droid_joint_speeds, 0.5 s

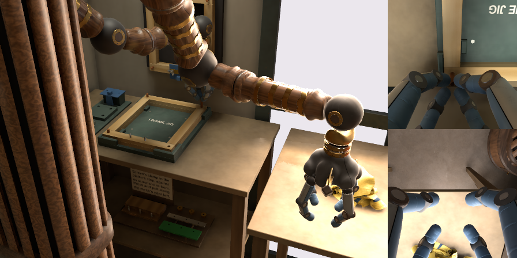R joints -17 39 113 114 145 95 24, 267 -607 137, 0 0 -100, 63 77 0, 65, tips 0 -42 179, 42 0 179, 0 42 179, -42 0 179. L joints -27 38 17 49 -10 -86 -25, 761 2 93, 0 0 -100, -78 63 0, 15, tips 0 17 179, 17 0 179, 0 -18 179, -17 0 179. Torso joints 604. Base. Camera -626 -723 895, 75 41 -52, 48 -88 -1

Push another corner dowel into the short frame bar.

[0.00, 0.00, 0.00, 0.00, 0.00, 0.00, 0.00, 0.67, 0.000, 0.000, 0.000, 0.000, 0.000, 0.000, 0.000, 0.000, 0.000, 0.000, 0.000, 0.000, 0.00, 0.00, 0.00, 0.00, 0.00, 0.00, 0.00, 1.00, 0.000, -0.016, 0.001, -0.015, 0.000, 0.000, 0.000, 0.016, 0.000, 0.015, 0.000, 0.001, 0.000, 0.000, 0.000, 0.000]
